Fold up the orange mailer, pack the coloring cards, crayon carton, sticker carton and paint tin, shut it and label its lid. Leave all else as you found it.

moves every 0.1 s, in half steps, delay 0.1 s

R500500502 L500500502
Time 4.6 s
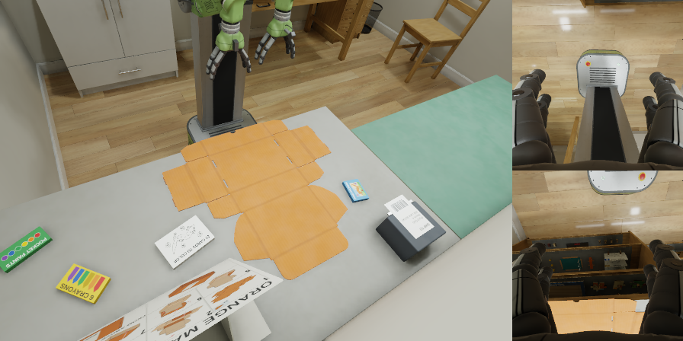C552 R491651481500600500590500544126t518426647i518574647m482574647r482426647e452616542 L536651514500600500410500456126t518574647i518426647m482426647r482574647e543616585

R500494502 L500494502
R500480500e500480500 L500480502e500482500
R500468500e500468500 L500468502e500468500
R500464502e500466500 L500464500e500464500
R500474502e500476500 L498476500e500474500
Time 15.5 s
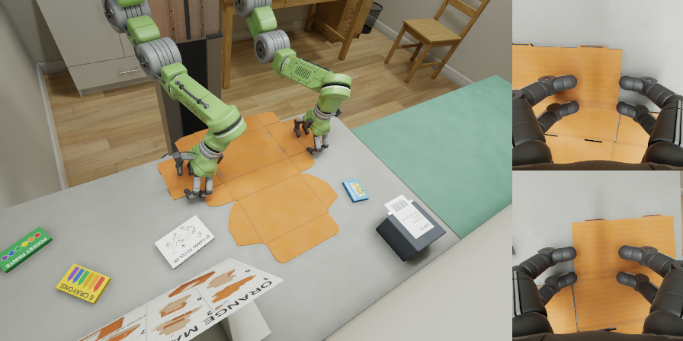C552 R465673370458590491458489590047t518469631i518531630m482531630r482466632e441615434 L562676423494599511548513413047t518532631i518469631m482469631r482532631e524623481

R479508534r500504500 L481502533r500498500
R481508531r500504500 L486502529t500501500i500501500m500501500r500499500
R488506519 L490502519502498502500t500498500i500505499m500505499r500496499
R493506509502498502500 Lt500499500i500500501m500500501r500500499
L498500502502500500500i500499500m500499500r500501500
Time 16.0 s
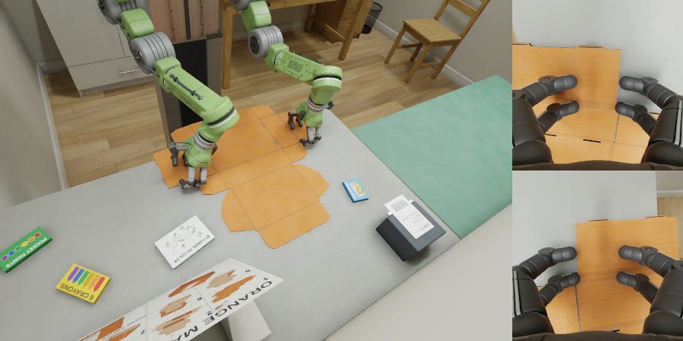C552 R462674376457590492458488590047t518469631i518531630m482531630r482470630e437615439 L558676429493599512548514414044t518531631i518471630m482471630r482530631e521623486

hold
Lt500501500
R498498504r500500502 L498496500498500498500
R502468496 L492470495483494491500
R509434485502502500500r500499501 L481442490467482485500
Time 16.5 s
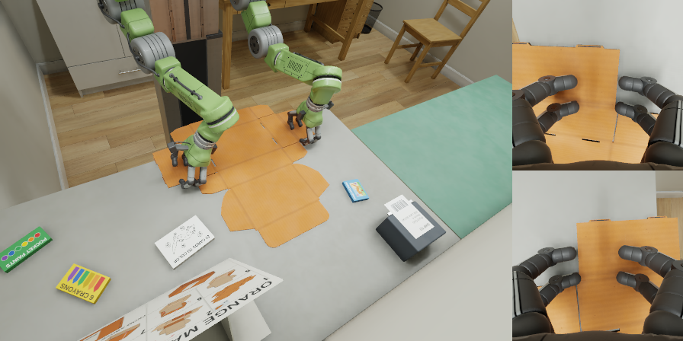C552 R461673376457590492457487589047t518469631i518531630m482531630r482470631e438614438 L558675429495599510549511414046t518531630i518469631m482469631r482531631e519624489

R527428470502504494500r500499499 L443448491465452489500
R544440457505506490500 L403470490468426497500
R559458445507510487500 L389484489472416504500
R570468436509514483500 L389488487473414506500
R574474436510514481500 L389490487473414508500
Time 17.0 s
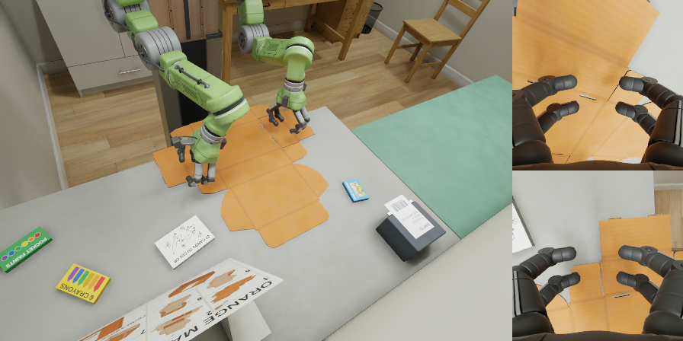C552 R473658365464593499462486591047t518469631i518531630m482531630r482469631e449604422 L537665425506598481588485455046t518531630i518469631m482469631r482531631e511632507

R574474436508512481500 L389490489473416508500
R576472436506514480500 L390502495473422510500
R578470434506514478500 L391520503473430512500
R580470432508514477500 L399534510473440514500
R580470430508516477500 L411544513475450514500
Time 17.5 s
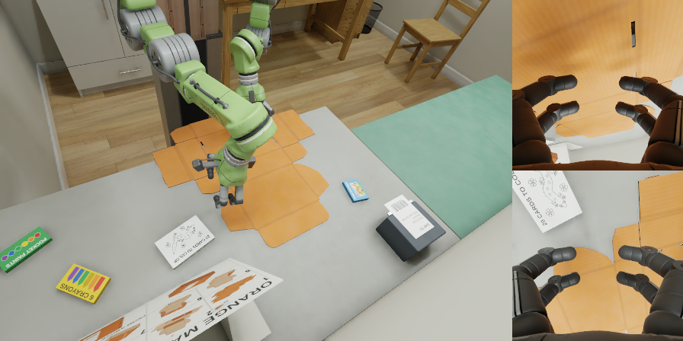C552 R493651348479597510471484594047t518469631i518531630m482531630r482469631e461596404 L511665423519593467596489524046t518531630i518469631m482469631r482531631e516635513

R558478449503512482500e529456442 L437542509483466511500e516506501
R526488478e510480479 L471534506e506498499
Re498504498 L492526505e505498506
R498500504498500496500 L498524506500500502500e503502508
R500512504500500498500 L500522506e501504506
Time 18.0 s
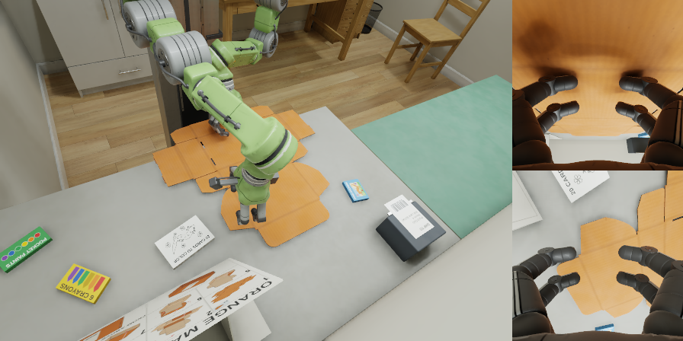C552 R505647338490598516477482596047t518469631i518531630m482531630r482469631e467587392 L498674424523589461587499549045t518531630i518470629m482469631r482531631e521637513

R502532504502500500500 L500514502i500498502
R501542508504500502500
R497542510
R491530517502500500500 Lt500499501
R484520529m500499500 Li500497503
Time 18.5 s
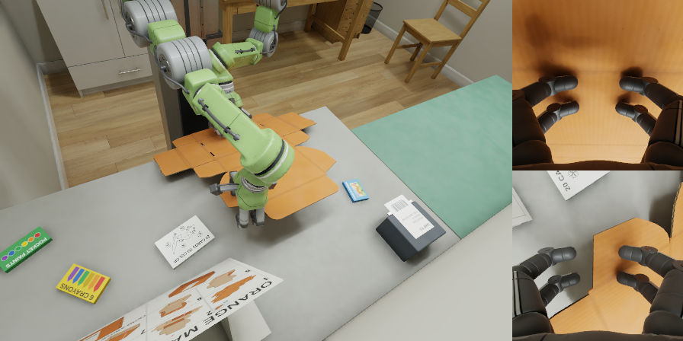C552 R505656340490598518477480595047t518469631i518531630m482531630r482469631e467593392 L497677424522590461587500549046t518532630i518470629m482469631r482531631e521637514

R481512535
R481512535
R486510525 L502490496496500498500
Rm500500501 L505466492i500496503
L512458477487500491500
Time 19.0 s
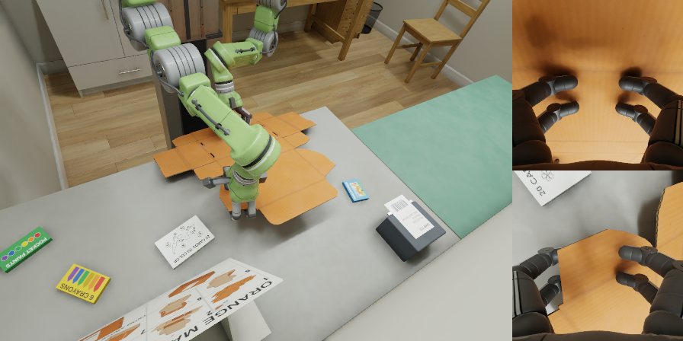C552 R501659347490598518477480595047t518469631i518531630m482531630r482469631e463599399 L498675424522589460587500548047t518531631i518468631m482469631r482531631e521637513

R500496502 L522466458473500484500i500500499
L528478448467500481500i500502498
L528488448467500481500
L521504460475500486500
L512522479487500493500
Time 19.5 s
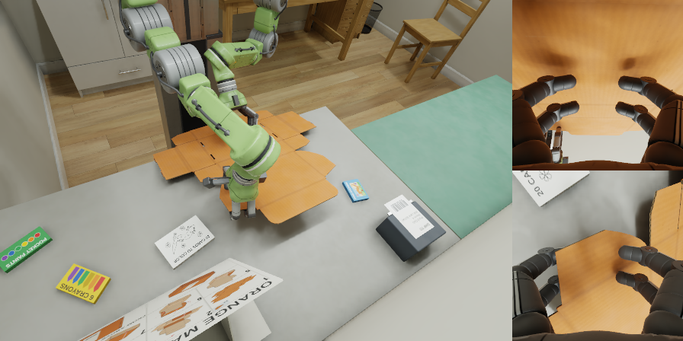C552 R501659347490598519477479595047t518469631i518531630m482531631r482469631e463599399 L505668411534574441587499549046t518531631i518468631m482469631r482531631e521638514

L505532492
L502534500
L502528502i500500501
hold
Lt500500501i500499502
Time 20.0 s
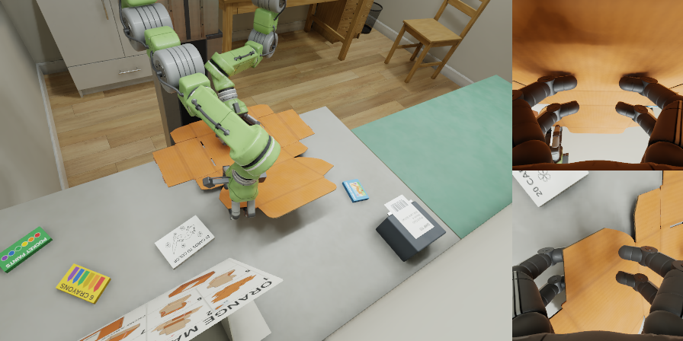C552 R501659347490598519477479595047t518468631i518531630m482531631r482469631e463599399 L506672409535570438587500549046t518531630i518469629m482469631r482531631e521638514

Rt500501499 Li500499503
R500498500
R498490506488500495500
R491478517471500486500 Lt500499502i500498504
R484468529462500479500
R479454540458500476500
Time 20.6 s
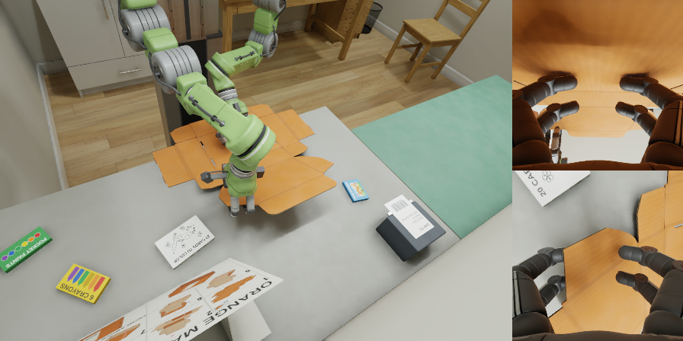C552 R500656349498600505476495597047t518468631i518531630m482531631r482468631e456608411 L506672409534571438587500548046t518532630i518470629m482469631r482531631e521638514

R474446548456500476500r500501499 Lt500499502i500498504
R469446556456500476500
R465452561458500476500t500502499 Lt501499502i500497504
R464458567465500481500
R462466569473500486500 Li500497504
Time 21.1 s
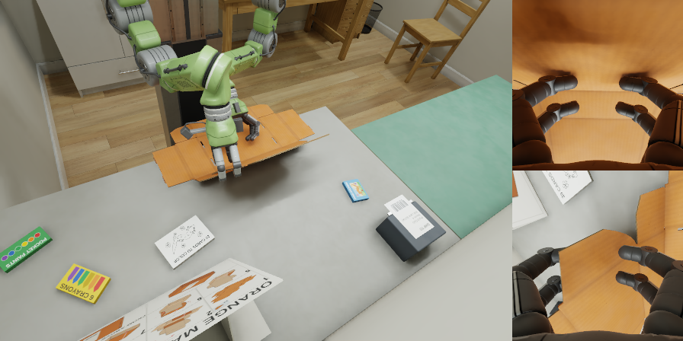C552 R493641363521591464480540589047t518469630i518531630m482531631r482468630e436623440 L506672409534571438588500548046t518531630i518470630m482469631r482531631e521638514

R462478571479500488500t500502500r500501500
R460486571481500490500 Lt500499502
R460494573483500491500 Li500496504
R460502573487500493500
R460508573490500495500
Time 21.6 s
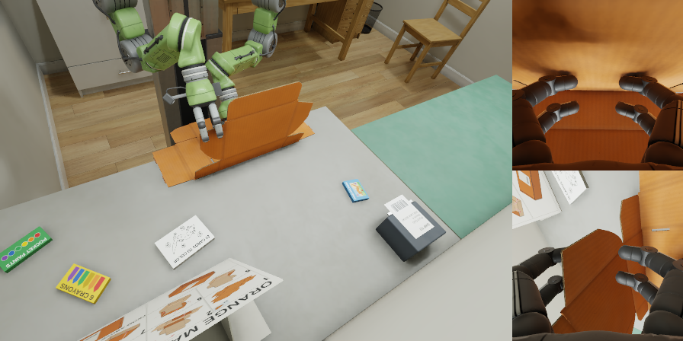C552 R482636382530579446486559579046t518469631i518531630m482531631r482469630e414628463 L506672409534571438588500548046t519531631i518470631m482469631r482531631e521638514

R462514571494500498500t500501500e409494553 Le502498502
R462520567502500500500
R465526563506500502500 Lt500499501
R469530558508500505500 Li500495503
R476526542506500504500
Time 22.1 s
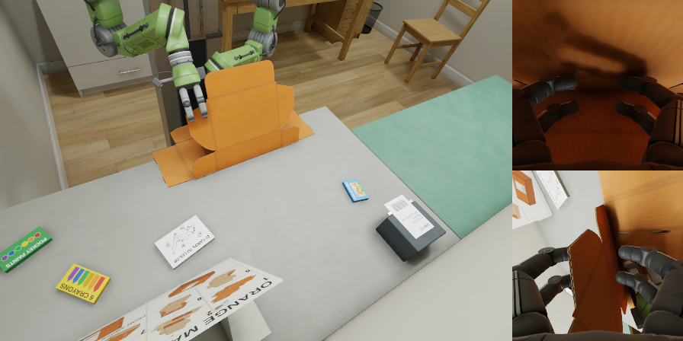C552 R471640401531578445486561578046t518469631i518531630m482531631r482469630e391623472 L506672409534571438588500548045t518531631i518470631m482469631r482531631e521638514

R505500490500500500500
R536474435496502498500
R552470408t500500501 L504522502502500500500t500499500i500494503
R556476400504500502500
R557488398510500505500
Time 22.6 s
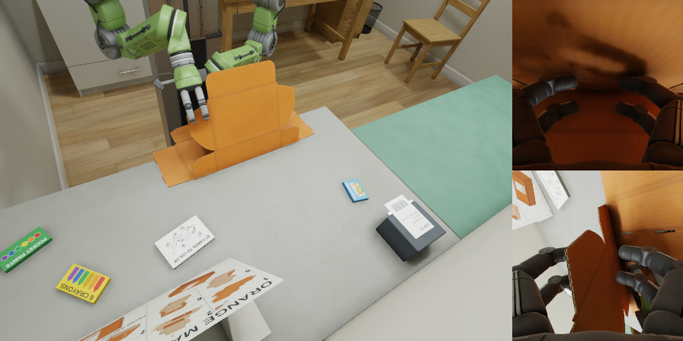C552 R477637391530578445487561578046t518469631i518531630m482531631r482469630e411628465 L506672409534571438588501548046t518531631i518469631m482469631r482531631e521638515

R555500398515500509500
R552514400523500514500 Lt500500501
R552526402531500517500 L502516504504498500500
R552540406539500519500t500500499 L508488521518498505500
R539548413540500521500 L517456536533500515500
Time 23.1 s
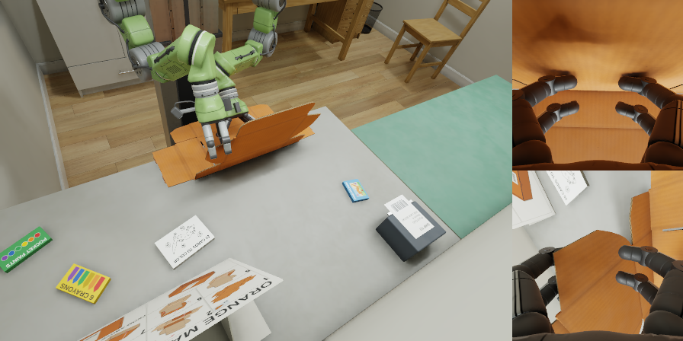C552 R492641364520591464480540590046t518469632i518531630m482531631r482469630e440622434 L506672410533573440587501549047t518530631i518468631m482469631r482531631e521638515

R492530431527498514500 L532430531540500521500t500501500i500499500
R442508449510500505500 L548428524548500524500t500501499i500504498e455488436
R425500464500500500500 L559432515548500524500i500504497
R426500470 L564436507548498524500
R438498499496494502500 L550454500535498519500i500502499
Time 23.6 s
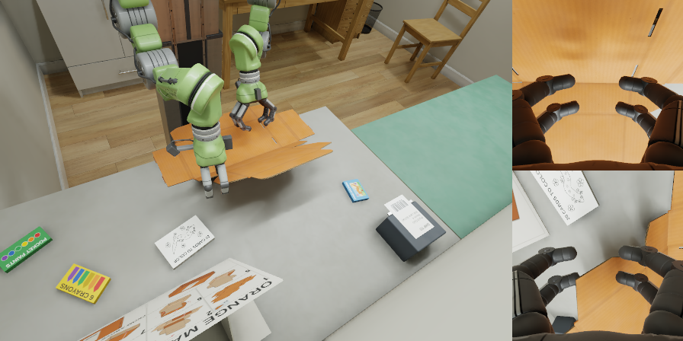C552 R483647348512597480477522595046t518469631i518531630m482531631r482469630e441617423 L518656417515595474588499548048t518531630i518468631m482469631r482531631e513631498

R452492542490486501500 L524478496
R461488577486482499500 L506494502504500502500
R462482597482478499500
R471486578486484501500
R489494535496492502500
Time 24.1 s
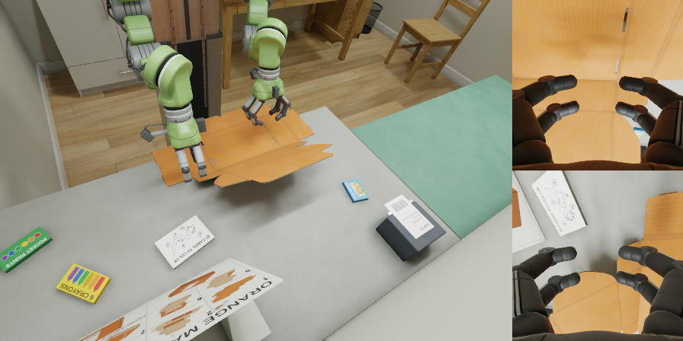C552 R471644363516594470464534587046t518469631i518531630m482531631r482469630e430622444 L523651417508599485587500549047t518532630i518469631m482469631r482531631e513627494

R500502506
R502504496502500500500
hold
L500500502
B496500500
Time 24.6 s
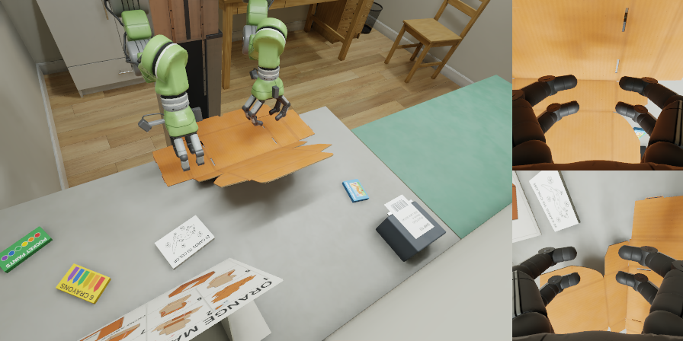C552 R470644364517594471462534586046t518469631i518531630m482531631r482469630e430622444 L523652417509599486587500549047t518532630i518469631m482469631r482531631e513627494

B486500501
B473500501
B460500502
B450500502
B443501502
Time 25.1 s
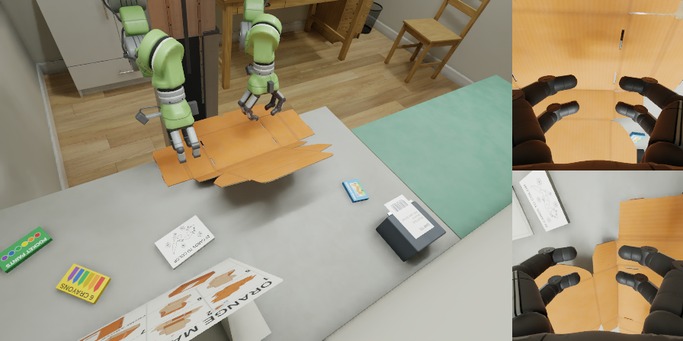C552 R465644376517594471462533586046t518469631i518531630m482531631r482469630e422622459 L517652429509599486587500549047t518532630i518469631m482469631r482531631e505627509

B440501502
B441500503
B443500503
B450500502
B459500501
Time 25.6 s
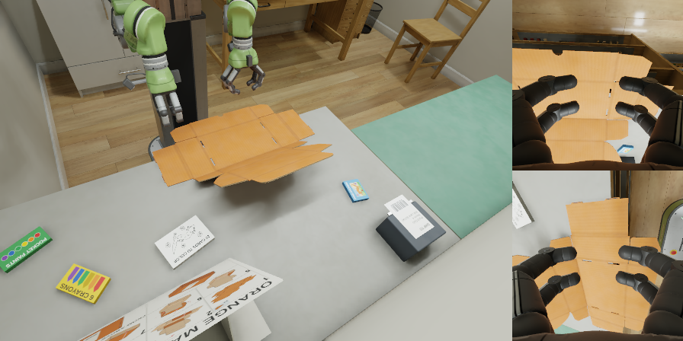C552 R450644406517594471461534586046t518469631i518531630m482531631r482469630e407622486 L502651459509599485587500550047t518532630i518469631m482469631r482531631e490627537

B471500501
B483500501
hold
hold
hold
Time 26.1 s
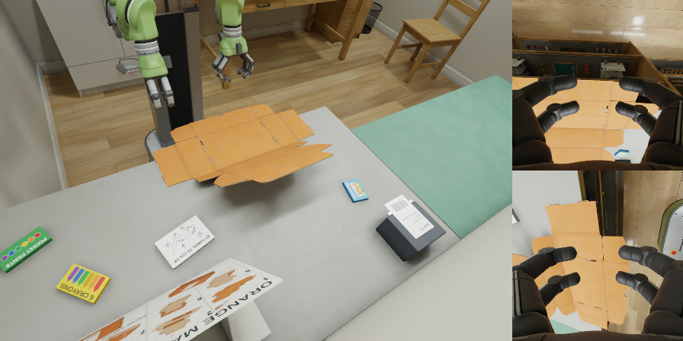C552 R445644415517594470461534585046t518469631i518531630m482531631r482469630e403622493 L496651468509598485587500550047t518532630i518469631m482469631r482531631e486627544

hold
hold
hold
R531522533494498498500 L517500461504500502500e506484454
R568550556490496497500 L541504413508500505500e516468409
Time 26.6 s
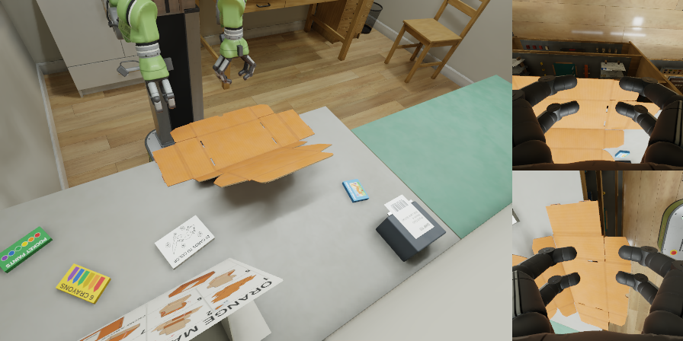C552 R446644415517594470461535585046t518469631i518531630m482531631r482469630e403623495 L497652467509599486587500550047t518532630i518469631m482469631r482531631e486625540

R581560563488496497500 L549504396510502505500e523458396
R581560565490494497500e486516521 L549504396508502505500e527464396
R579558567490494495500e476522522 L547502398506500504500e515482443
R573558566488496495500 L546502401506502504500
R556558553490496495500 L546500403508502505500
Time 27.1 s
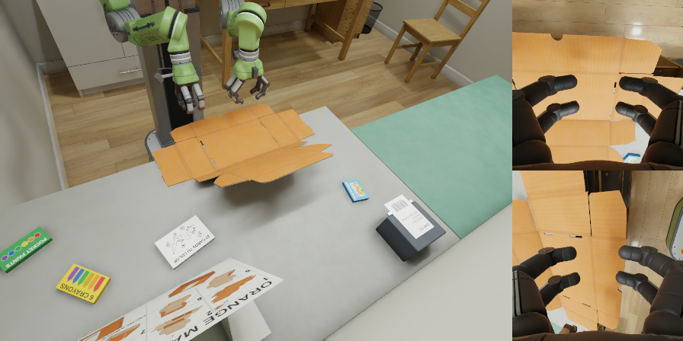C552 R467661432520590461458544580046t518469631i518531630m482531631r482469630e397631502 L510654439504600495587499549047t518531630i518469631m482469631r482531631e494614511

R541562534 L544506407506500504500
R529568518 L534530429502500502500
R519562510 L522554456500500502500
R509538507 L510576481
R501512506 L502584498
